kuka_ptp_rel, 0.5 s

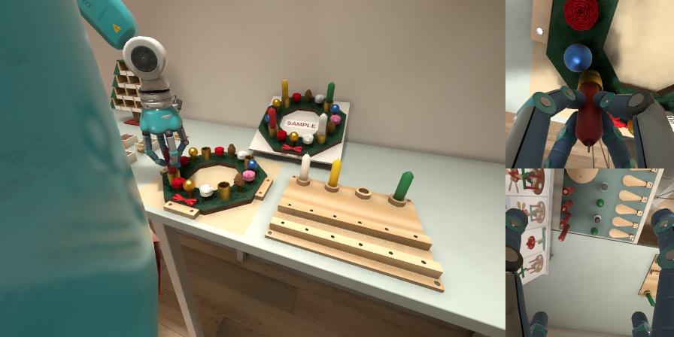R joints 101 56 -72 75 -74 104 133, 520 -256 407, 0 0 -100, 0 100 0, 126, tips 0 -73 123, 72 0 123, 0 72 123, -72 0 123. L joints -3 114 -48 120 -90 35 23, 207 554 73, 0 0 -100, 100 8 0, 14, tips 0 14 123, 14 0 123, 0 -14 123, -13 0 123. Torso joints 555. Base. Head 57 31. Camera 125 75 314, 47 72 -51, 83 -55 0

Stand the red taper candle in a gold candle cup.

R: PTP_REL {A1 -0.04, A2 0.09, A3 0.01, A4 0.05, A5 0.01, A6 -0.02, A7 -0.05}
L: PTP_REL {A1 0.23, A2 1.30, A3 -0.05, A4 0.49, A5 1.50, A6 -0.25, A7 -0.83}
L: GRIP(20.2)
L: SET_thumb({thumb_x 0.0, thumb_y 14.6, thumb_z 6.7})
L: SET_index({index_x 21.9, index_y 0.0, index_z 10.7})
L: SET_middle({middle_x 0.0, middle_y -21.4, middle_z 10.7})
L: SET_ring({ring_x -21.4, ring_y 0.0, ring_z 10.8})
